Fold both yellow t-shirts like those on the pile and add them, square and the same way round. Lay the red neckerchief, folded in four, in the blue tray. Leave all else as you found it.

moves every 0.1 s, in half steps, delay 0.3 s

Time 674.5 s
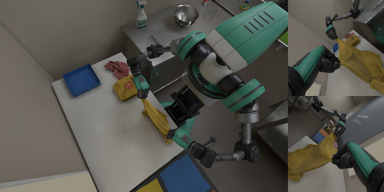C564 R511703347505591458548461421000t514541624i521549625m507550626r488547621l473549609e530710447 L549702290463591519554538425000t514461625i522448626m502452625r487453622l472451609e652703269

R473522485504500504500 L475522485496500498500
R473520483504500504500 L475520483494500498500
R473520483 L473520483
R477518485502502502500 L475518485496500500500
R480514487504500502500 L480516487496498500500
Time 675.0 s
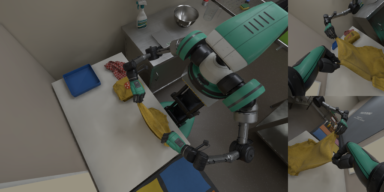C564 R504710343502592461549465420000t514541624i521549625m507550626r488547621l473549609e528710442 L542708285465592516555534423000t514461625i522448626m502452625r487453622l472451609e645704269

R486510490502500504500 L484510491496498500500
R490506492 L490506492
R494504496 L496504496
hold
hold
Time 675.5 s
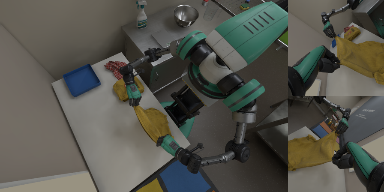C564 R499714339500593463549468419000t514541624i521549625m507550626r488547621l473549609e526709439 L537712282465593513555531423000t514461625i522448626m502452625r487453622l472451609e641705269

hold
L500498500
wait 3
L500500500
R500512500e500510500 L500510500e496512502
R500530500502500500500e500530498 L500528500e492536504
R500546500e498548496 L500546500500500498500e490558506
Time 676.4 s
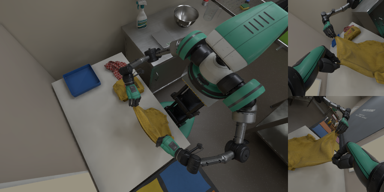C564 R499714339500593463549468419000t514541624i521549625m507550626r488547621l473549609e526709438 L537712282465593513555531423000t514461625i522448626m502452625r487453622l472451609e641705269

R500550500e498554498 L498552500e490564506
R500546500e498552500 L498546500e492560504
R500536500e496548498 L500536500e494554500
R502520500e492536498 L502520502e494542498
R502502500 L502502502e494520500
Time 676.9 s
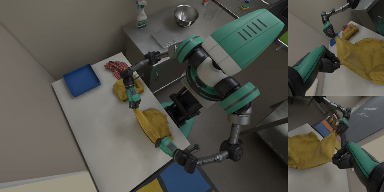C564 R499725339500593464549468419000t514541624i521549625m507550626r488547621l473549609e526721438 L537723282466593513556531423000t514461625i522448626m502452625r487453622l472451609e639718271

hold
hold
hold
R500502500
hold
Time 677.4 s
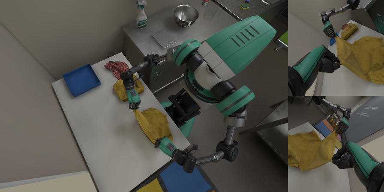C564 R499727339500593463549468419000t514541624i521549625m507550626r488547621l473549609e525725438 L537725282466593513556531423000t514461625i522448626m502452625r487453622l472451609e638723271

hold
hold
B504500500
B512501500
B521503500
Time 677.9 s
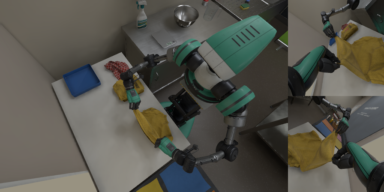C564 R499727339500593464549468419000t514541624i521549625m507550626r488547621l473549609e525725438 L537725282466593513556531423000t514461625i522448626m502452625r487453622l472451609e638723271

B526503500
B526503500
B520502500
B511502500
hold
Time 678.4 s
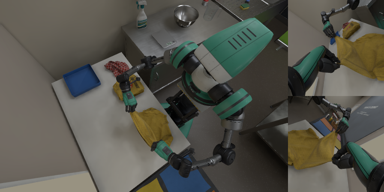C564 R491728332500593464549468419000t514541624i521549625m507550626r488547621l473549609e517725431 L528726275466593513556531423000t514461625i522448626m502452625r487453622l472451609e630723264

hold
L504498502500500502500
L498502498
hold
hold
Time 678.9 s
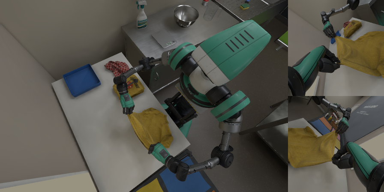C564 R490727331499593463549468419000t514541624i521549625m507550626r488547621l473549609e515725429 L528725274465593513555531423000t514461625i522448626m502452625r487453622l472451609e628724262

hold
hold
hold
hold
hold
